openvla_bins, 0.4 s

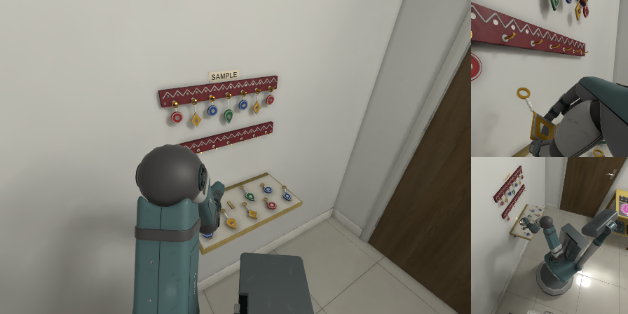R -107 141 869, -39 17 91, 61 -69 39, 18, tips 15 22 124, 15 66 125, 6 44 64. Base. Head -86 32. Camera 1511, 0 -85 -53

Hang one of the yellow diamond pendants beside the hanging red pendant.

124 94 120 205 108 159 10 128 128 128 128 128 128 128 129 128 128 128 128 128 128
